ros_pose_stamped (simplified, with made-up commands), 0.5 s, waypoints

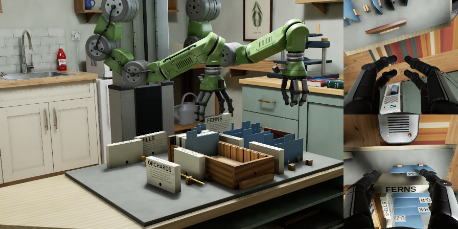R 359 14 129, 0 0 -100, 0 100 0, 93, tips 18 -58 149, 18 51 150, -18 68 147, -18 -68 147. L 514 270 167, 0 -1 -100, -96 29 -1, 15, tips 18 15 146, 18 -16 146, -18 -16 147, -18 16 147. Base. Camera 1607 -1037 446, -81 56 -19, 57 82 -3
right_pose: {position: {x: 0.3595, y: 0.0136, z: 0.1288}, orientation: {x: -0.002, y: -1.000, z: 0.000, w: 0.001}}
right_gripper: {position: 0.0931}
right_thumb: {thumb_x: 0.0184, thumb_y: -0.0580, thumb_z: 0.1492}
right_index: {index_x: 0.0184, index_y: 0.0511, index_z: 0.1501}
right_middle: {middle_x: -0.0184, middle_y: 0.0683, middle_z: 0.1469}
right_ring: {ring_x: -0.0184, ring_y: -0.0679, ring_z: 0.1469}
left_pose: {position: {x: 0.5137, y: 0.2696, z: 0.1669}, orientation: {x: -0.594, y: 0.805, z: -0.004, w: 0.000}}
left_gripper: {position: 0.0149}
left_thumb: {thumb_x: 0.0184, thumb_y: 0.0152, thumb_z: 0.1464}
left_index: {index_x: 0.0184, index_y: -0.0157, index_z: 0.1464}
left_middle: {middle_x: -0.0184, middle_y: -0.0155, middle_z: 0.1469}
left_ring: {ring_x: -0.0184, ring_y: 0.0156, ring_z: 0.1471}
base: {forward: 0.0000, left: 0.0000, turn_left: 0.000}

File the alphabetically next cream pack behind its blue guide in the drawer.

right_pose: {position: {x: 0.3595, y: 0.0144, z: 0.1292}, orientation: {x: -0.002, y: -1.000, z: 0.000, w: 0.001}}
right_index: {index_x: 0.0184, index_y: 0.0512, index_z: 0.1503}
right_middle: {middle_x: -0.0184, middle_y: 0.0520, middle_z: 0.1505}
right_ring: {ring_x: -0.0184, ring_y: -0.0524, ring_z: 0.1507}
left_pose: {position: {x: 0.5137, y: 0.2705, z: 0.1667}, orientation: {x: -0.594, y: 0.805, z: -0.004, w: 0.000}}
left_gripper: {position: 0.0155}
left_thumb: {thumb_x: 0.0184, thumb_y: 0.0157, thumb_z: 0.1472}
left_index: {index_x: 0.0184, index_y: -0.0159, index_z: 0.1471}
left_middle: {middle_x: -0.0184, middle_y: -0.0156, middle_z: 0.1469}
left_ring: {ring_x: -0.0184, ring_y: 0.0157, ring_z: 0.1470}
base: {forward: 0.0011, left: 0.0182, turn_left: 0.000}
